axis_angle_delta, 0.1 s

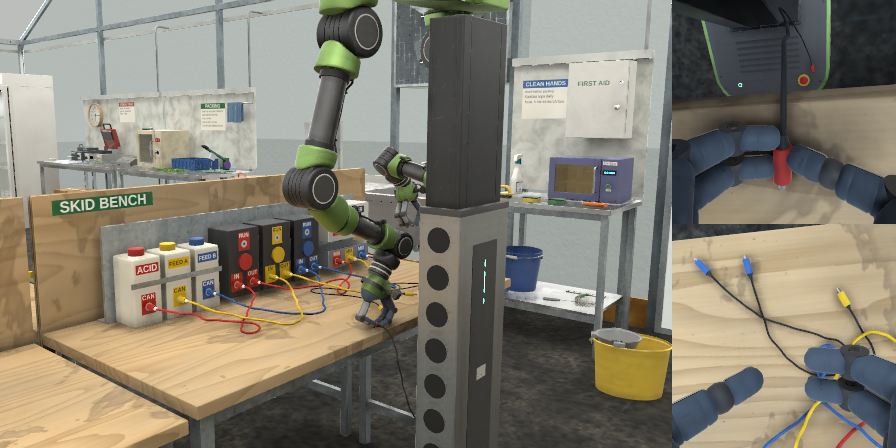R 259 -329 203, -26 0 -97, 0 100 0, 27, tips 0 -23 129, 12 22 130, -12 21 131. L 83 101 -3, 4 -8 -100, 18 98 -7, 4, tips 0 10 125, 12 -11 129, -12 -12 130. Base. Camera -920 1420 546, 65 -74 -16, -75 -66 0

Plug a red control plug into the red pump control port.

right position: 0.0 0.0 0.0; gripper: 2.8; thumb: 0.0 -0.1 0.1; index: 0.0 0.1 0.0; middle: 0.0 0.0 0.0
left position: 0.0 0.0 -0.2; rotation: -0.61 -0.77 0.16 0.1; gripper: 0.0; thumb: 0.0 -1.1 -0.7; index: 0.0 1.0 -0.6; middle: 0.0 1.2 -0.7
base: 0.0 0.0 0.0
